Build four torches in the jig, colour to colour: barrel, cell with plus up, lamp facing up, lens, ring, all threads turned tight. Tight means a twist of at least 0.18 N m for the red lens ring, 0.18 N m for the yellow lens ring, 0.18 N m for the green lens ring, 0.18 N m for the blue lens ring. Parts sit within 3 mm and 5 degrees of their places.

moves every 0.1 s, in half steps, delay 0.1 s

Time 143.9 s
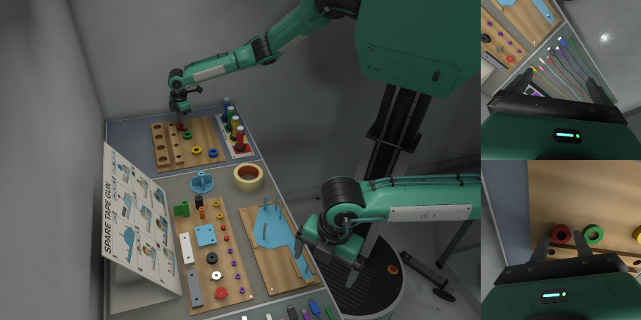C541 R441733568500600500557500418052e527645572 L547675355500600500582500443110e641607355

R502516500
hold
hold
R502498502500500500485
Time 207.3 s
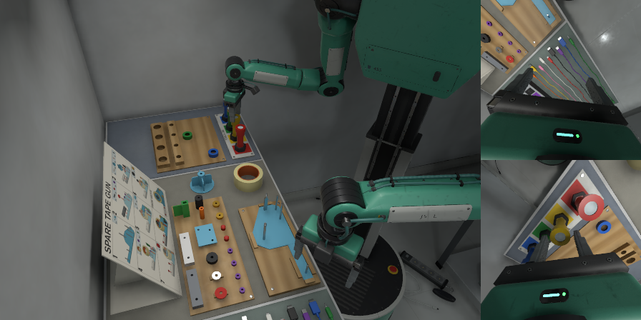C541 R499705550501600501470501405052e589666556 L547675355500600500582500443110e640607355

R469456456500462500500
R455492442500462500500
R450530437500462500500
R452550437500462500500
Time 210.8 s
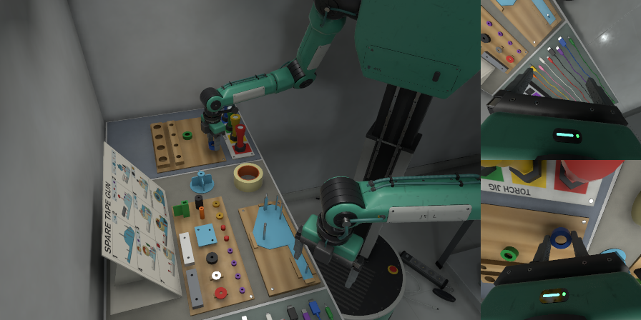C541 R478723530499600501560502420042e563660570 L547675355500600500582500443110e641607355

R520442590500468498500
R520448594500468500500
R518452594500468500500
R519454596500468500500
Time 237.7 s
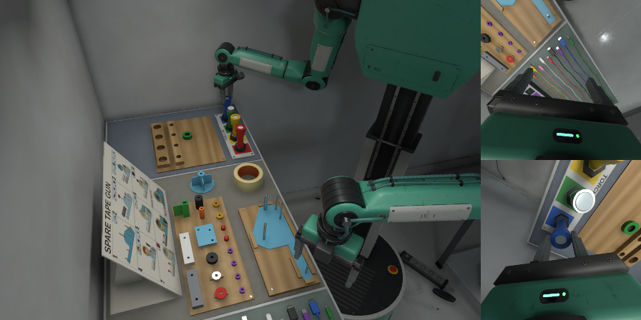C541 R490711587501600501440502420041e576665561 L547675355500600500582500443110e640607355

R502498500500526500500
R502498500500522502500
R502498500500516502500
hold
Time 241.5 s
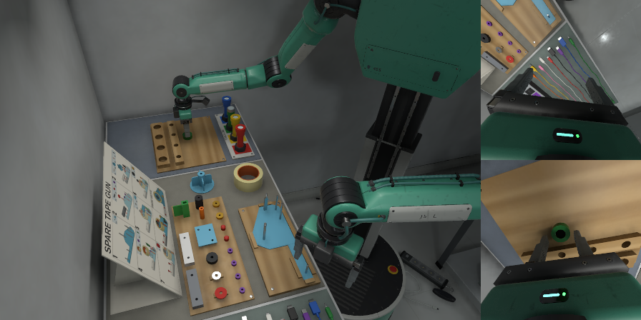C541 R448731552500600502522502403053e539660558 L547675355500600500582500443110e641607355

R504526501
R502516500
R502506500
hold
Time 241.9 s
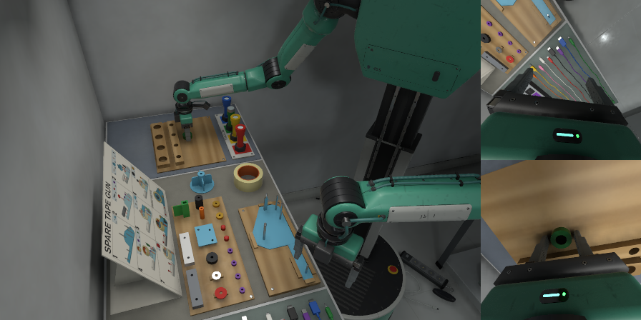C541 R448736552500600502522502403053e538661556 L547675355500600500582500443110e641607355

hold
R502498502500500500484
hold
hold
hold
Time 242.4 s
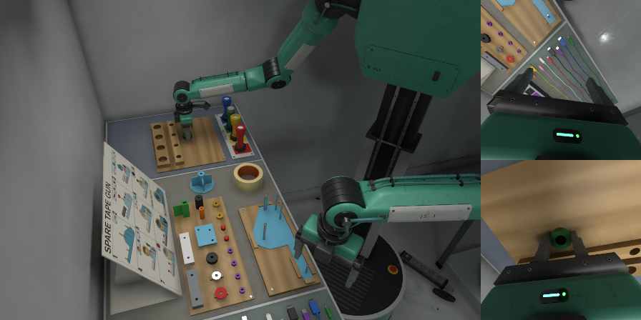C541 R448736552500600502522502403041e538661556 L547675355500600500582500443110e641607355

R504482501500490500500
R509458503500476500493
R523436507500466500504
R545420513500462500500
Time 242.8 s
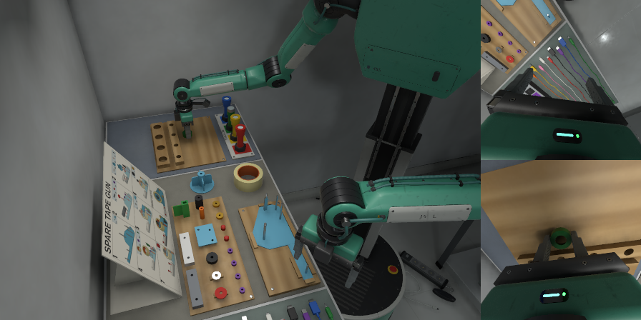C541 R449730552500600502534502406041e541659562 L547675355500600500582500443110e641607355

R564420521498462500500
R577430527498462498500
R588440531500462498500
R590450533500462498500
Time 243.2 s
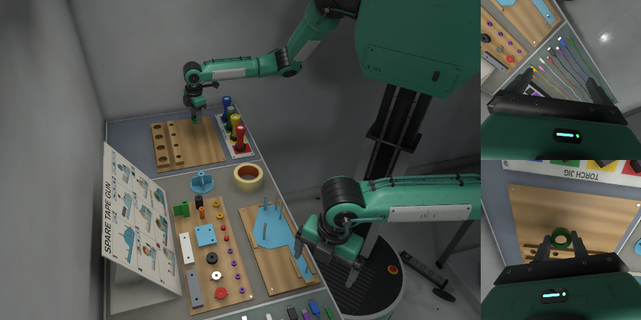C541 R463713558499600502559502420041e556654576 L548675355500600500582500443110e641607355

R594458534500462498500
R596462534498462500500e586466546
R590472533498462500500
R579484528500464498500
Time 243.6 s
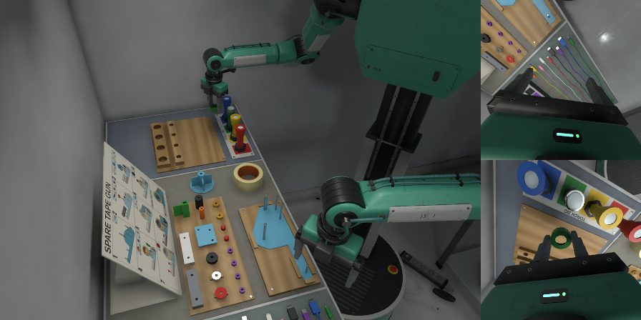C541 R483704565498600501580502440041e575646587 L547675355500600500582500443110e641607355

R558498523500464498500
R537510515500462500500
R519514507500470500500
R509510503
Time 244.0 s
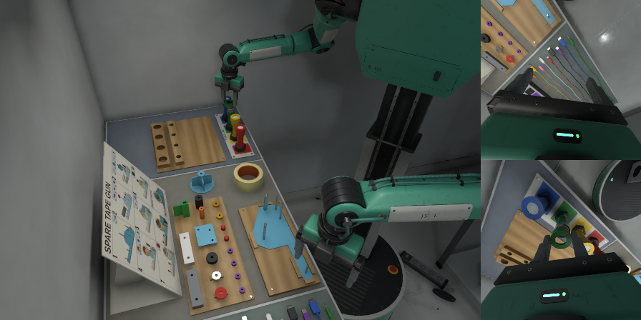C541 R493704569498600501594502465041e583639592 L548675355500600500582500443110e640607355

R504504501
hold
hold
hold
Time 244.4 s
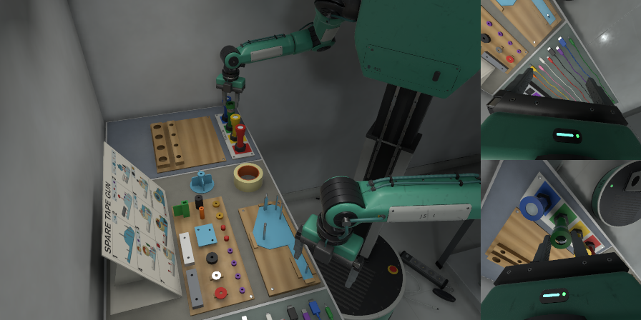C541 R494705569499600501594502467041e583639592 L547675355500600500582500443110e640607355

R504500501
R504502501
R504504499
R502506500
R502508502
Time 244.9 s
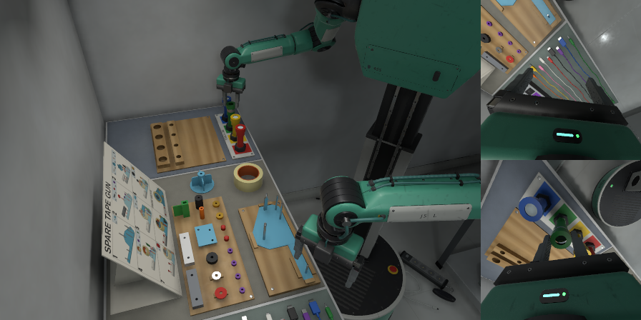C541 R494707569499600501594502467041e583639592 L547675355500600500582500443110e640607355

R502510502
R504508499
hold
hold
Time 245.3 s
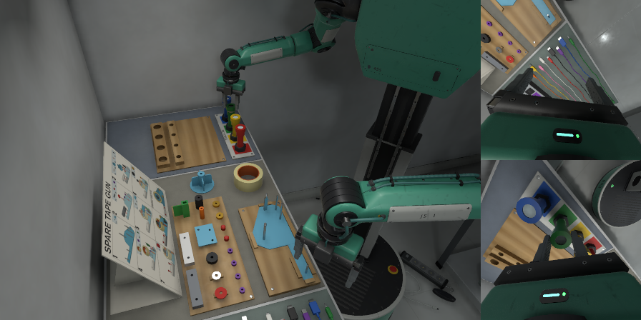C541 R494709569499600501594502467041e583640591 L547675355500600500582500443110e640607355

hold
R502500500500506500500
R502502500500516500500
R502502502500546500500
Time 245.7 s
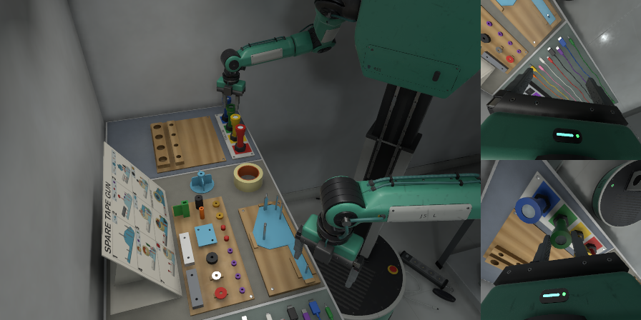C541 R494709569499600501593502462041e583641590 L547675355500600500582500443110e640607355

R502502502500578500500e514554449
R502502500500596500500
R502502500500606502500
R502502500500608502500
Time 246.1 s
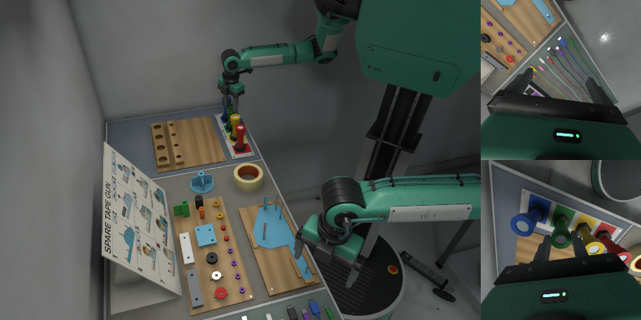C541 R494709569499600502549502413041e586653578 L547675355500600500582500443110e640607355

R502500502500608500500e499560417
R502500502500608500500
R502500502500608500500
R502500502500606500500
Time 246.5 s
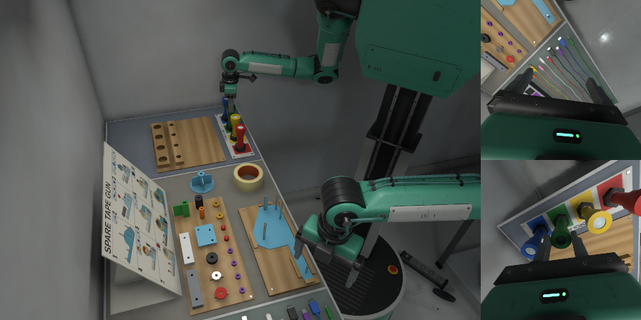C541 R495709569500600502480502402041e585665560 L547675355500600500582500443110e640607355

R502500502500608500500
R502500502500608500500
R502500502500606500500
R502500502500606500500
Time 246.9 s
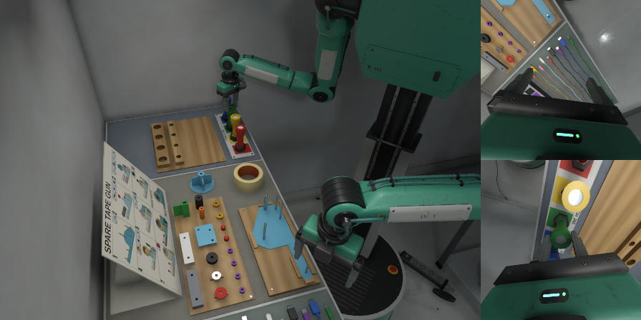C541 R495710568502600501415502448041e579673541 L547675355500600500582500443110e640607355

R502500502500600500500
R502500502500566500500
R504500501500522500511
R504498501500464502500
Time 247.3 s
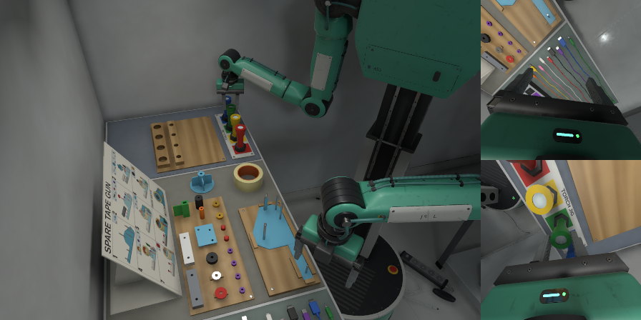C541 R495710568502600500400502505043e574676529 L547675355500600500582500443110e640607355

R502496502500414502500
R503496504500394500500
R502498502500392500500
R502498500500392500500
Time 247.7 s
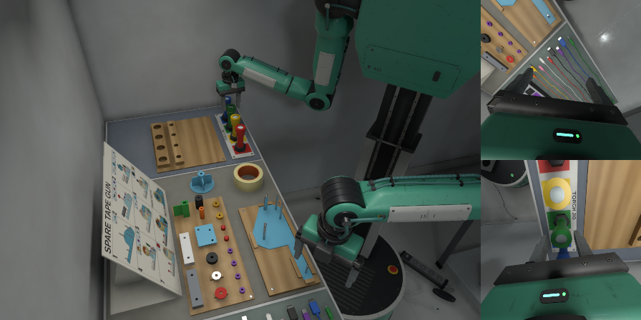C541 R495710569502600501416502446052e581671546 L548675355500600500582500443110e641607355

R502498498500390502500
R502498500500390500500
R502496502498392500500
R502498502498392500500
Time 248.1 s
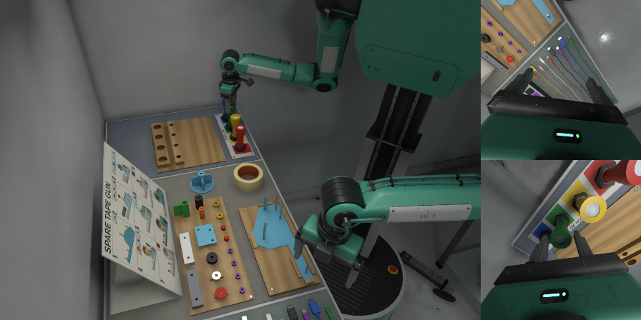C541 R494709569500600502495502400052e586661566 L547675355500600500582500443110e640607355

R502498502498392500500
R502498502500392500500
R504498499500392500500e490442568
R504498499498392500500
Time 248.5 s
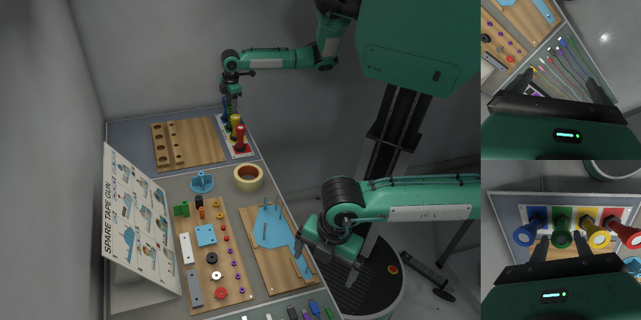C541 R494709569499600502562502422052e585648583 L547675355500600500582500443110e640607355

R502496502498398500500
R502496502498432500500
R502498500500476500485
R502498500500536502500
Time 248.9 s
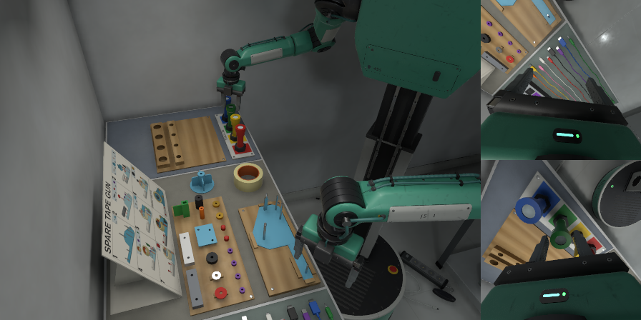C541 R494709569499600501596501472051e582639592 L547675355500600500582500443110e640607355

R502498500500586502500e518558447
R502498500500608500493
R502498500500610500500
R502498502500610502500e508564422
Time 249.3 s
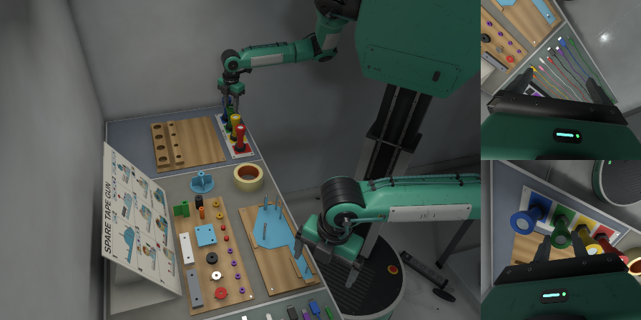C541 R494709569500600501553501415041e586652579 L547675355500600500582500443110e640607355

R502498502500610502504
R502498500502608500500
R502498500502608500500
R502498502500610500500
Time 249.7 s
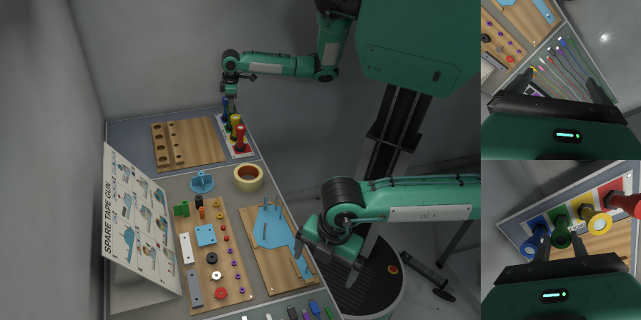C541 R495710568501600502483502401041e585664561 L547675355500600500582500443110e640607355

R502498502500610500500
R502498502500608500500
R502498502500608502500
R502498502500608502500
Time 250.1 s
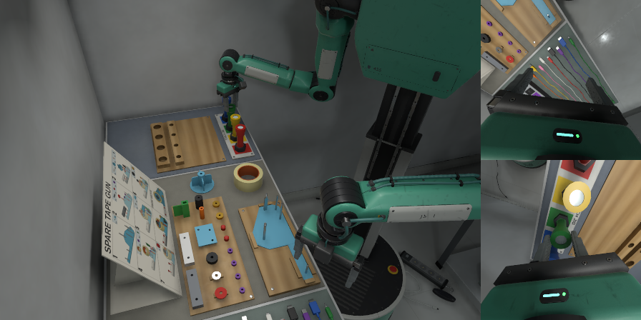C541 R495710568502600500415502447041e580673542 L547675355500600500582500443110e640607355

R502498502500604500500
R502498500500570500500
R502498500500524500511
R502496502500464500500
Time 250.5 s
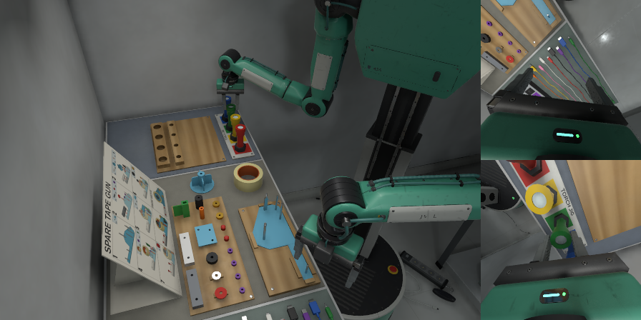C541 R495710568502600500400502505041e574676530 L547675355500600500582500443110e640607355

R502496502500414500500
R504498501500394502500
R504500501500390502500
R502498500500390500500
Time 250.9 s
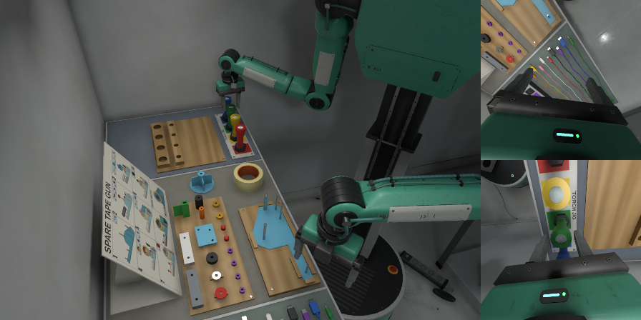C541 R495710569502600501416502446052e582671547 L547675355500600500582500443110e641607355

R502498500500390500500
R502498500498392500500
R502498500498392500500
R502498502500392500500
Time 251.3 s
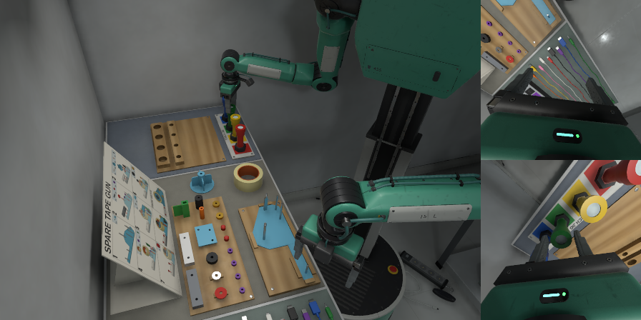C541 R494710569501600502484502401052e586661567 L547675355500600500582500443110e640607355

R504498501500390500500
R502498500498392500500e495444572
R502498500498392500500
R502498502500392500500
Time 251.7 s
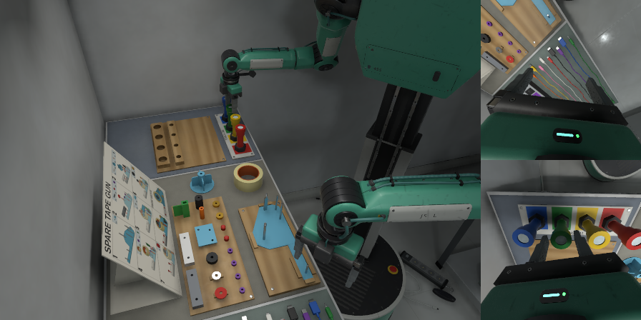C541 R494709569499600502562502422052e585648584 L547675355500600500582500443110e640607355

R502498502500398500500
R504498499498432500500
R504496499498470500500
R502496500498490500500
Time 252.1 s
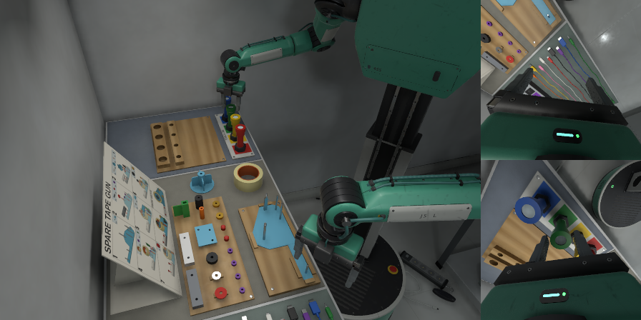C541 R494710569499600501596501472052e582638593 L547675355500600500582500443110e640607355

hold
R502498502
hold
R502498502500508502485e502512490
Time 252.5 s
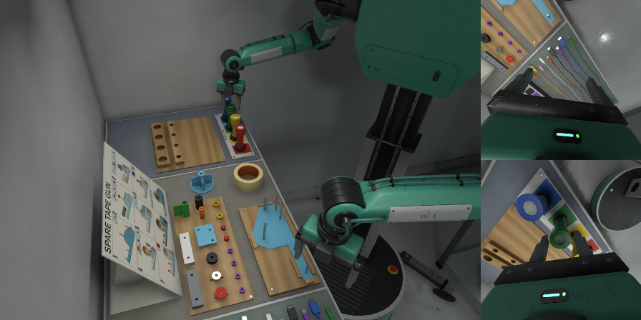C541 R494709569499600500597501475052e582638593 L547675355500600500582500443110e640607355

R502498502502546502500e512536470
R502498500502586500500
R502498500500606500493
R502498500500608500500e513566427
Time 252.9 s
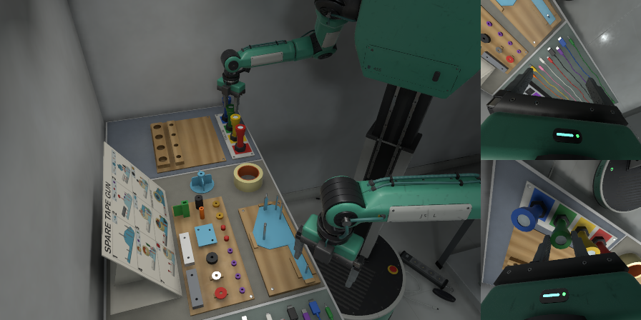C541 R494709569499600502569502428041e585648584 L547675355500600500582500443110e640607355

R502498500500608500500
R502498500500608500500
R502498502500610502500
R502498502500610502500
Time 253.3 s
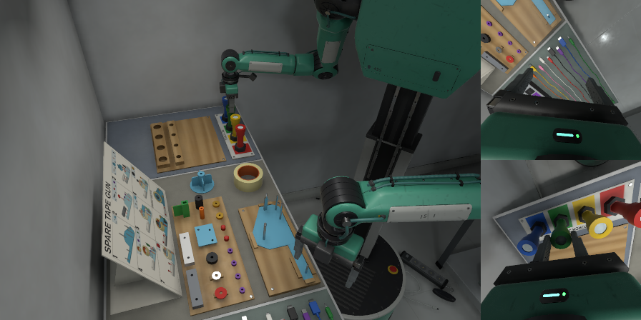C541 R495710569500600502483502402041e586661566 L547675355500600500582500443110e640607355

R502498502500608500500
R502498500500608500500e478546406
R502498500500608500500
R502498500500608500500
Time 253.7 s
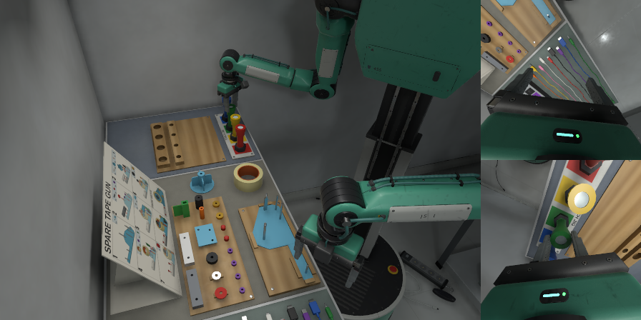C541 R495710568502600501415502447041e581671547 L547675355500600500582500443110e640607355

R502498502500610500500
R502498502500602500500
R502498502500568500500
R502498502500524502511
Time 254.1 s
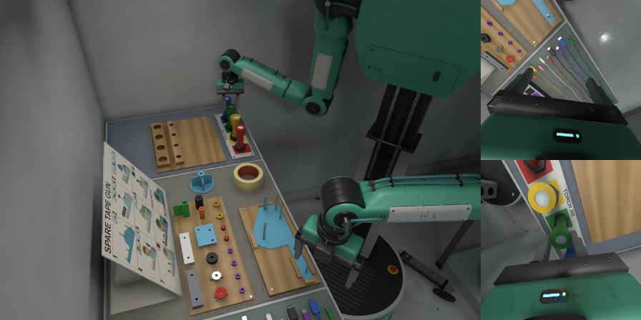C541 R495710568502600500400502504041e574676530 L547675355500600500582500443110e640607355

R502498502500464502500
R502498502500414500500
R504498501500394500500
R502498500500390502500
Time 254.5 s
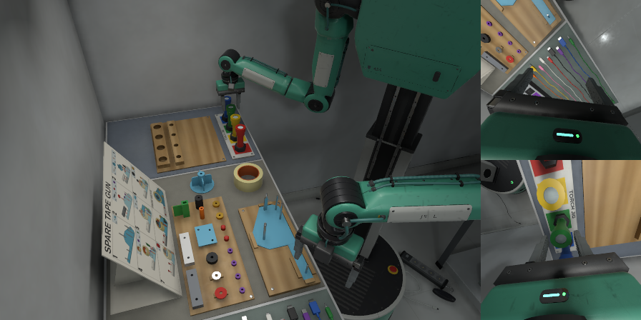C541 R495710569502600501411502455052e580673542 L547675355500600500582500443110e641607355

R502498500500390502500
R502498500500390500500
R502498500500392500500
R502498500498392500500
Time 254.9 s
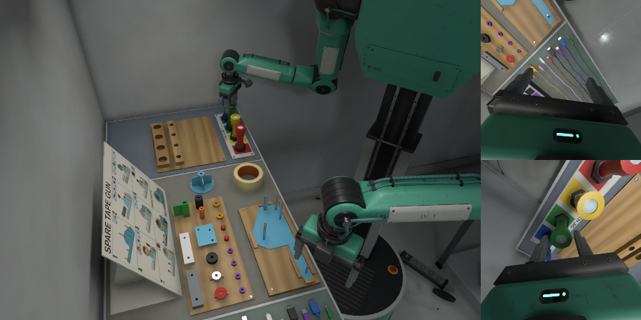C541 R494710569501600502474503404052e585664561 L547675355500600500582500443110e640607355

R502498502498392500500
R504498501500390500500
R504498501500392500500
R502498500498392500500
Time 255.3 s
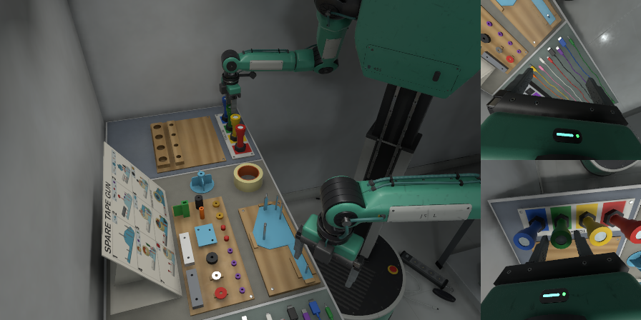C541 R494710569499600502554502416052e586651580 L547675355500600500582500443110e640607355

R502498500498392500500
R502496502498398500500e480440558
R504496501500432500500
R504498501500476500485
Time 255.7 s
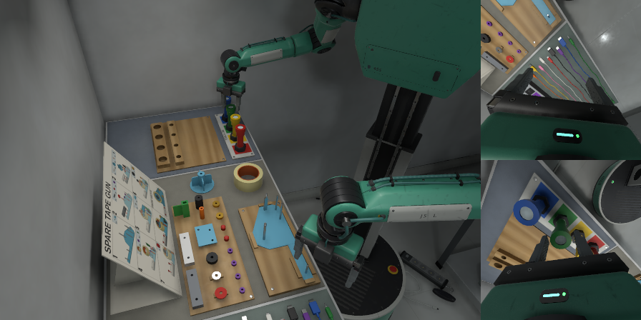C541 R494709569499600501595502470052e583639592 L547675355500600500582500443110e640607355

R502498500500536500500
R500498500500586502500
R502498500500606502493e518568433
R502498500500610502500
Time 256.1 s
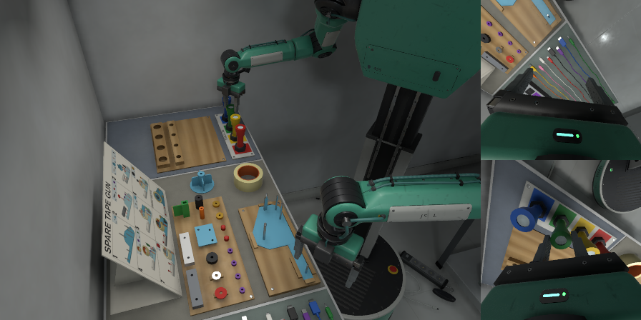C541 R494710569499600501569502428041e585648584 L547675355500600500582500443110e640607355

R500498500500610502500
R500498502500610500504
R500498502500610500500e495560414
R502498502502610502500
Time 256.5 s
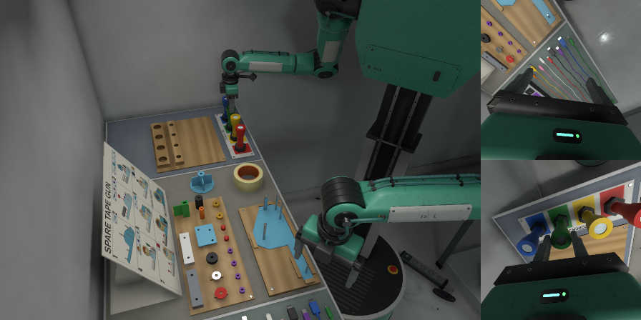C541 R494710569501600501493501400041e586661566 L547675355500600500582500443110e640607355

R502498502502608502500
R502498502500608500500
R502498502500610500500
R502498502500608500500
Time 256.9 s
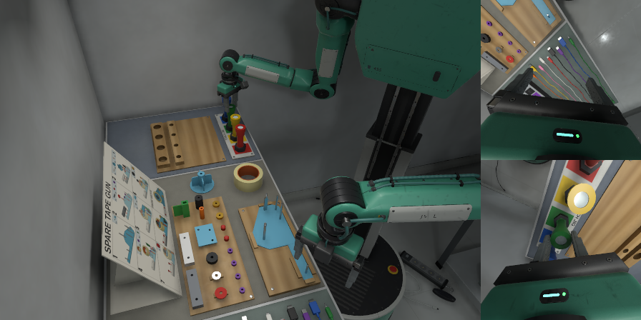C541 R495710568502600501421502439041e581671547 L547675355500600500582500443110e640607355

R504498501500608502500
R504498499500602502500
R502498500500568500500
R502498500498528500511
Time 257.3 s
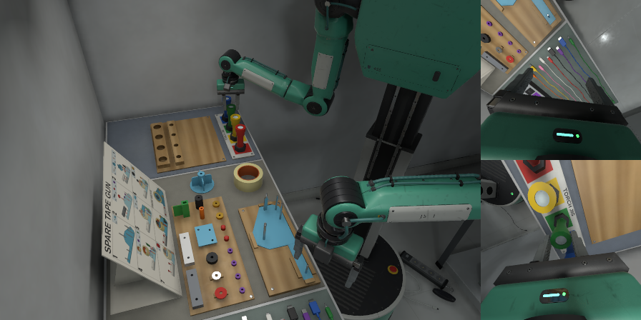C541 R495710568502600500400502504041e575675530 L547675355500600500582500443110e640607355

R502496502498494500500
R502496502500474500500
R502498502500464500500
R502500500500462502500
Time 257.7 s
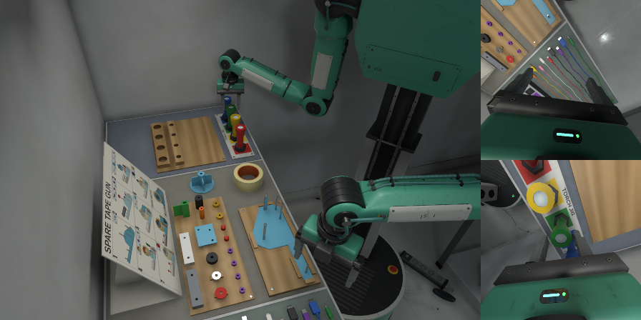C541 R495710568502600500401502490052e576675534 L547675355500600500582500443110e641607355

R502498500500464502500
R502498498500458500500
R502498500500432500500
R504498501500406500500
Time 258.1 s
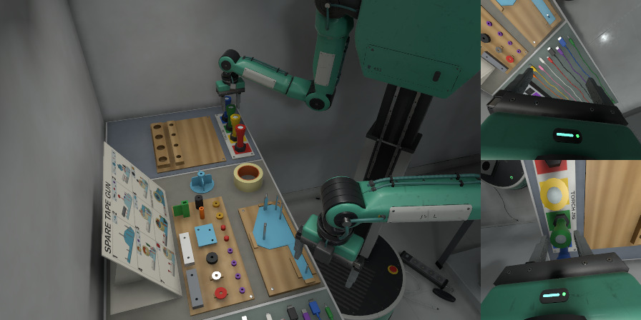C541 R495710568502600501411502454052e580672542 L547675355500600500582500443110e640607355

R505498503500394500500
R502498502500392500500
R502498500498390500500
R502498500498392500500
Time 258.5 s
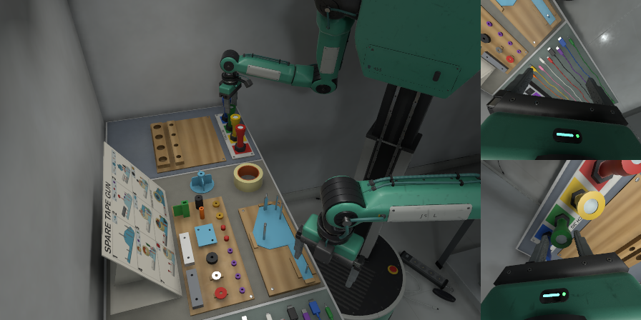C541 R495710569501600502484502401052e585664562 L547675355500600500582500443110e640607355

R502498502500392500500
R502498502500392500500
R502498502498390500500
R504498499498392500500
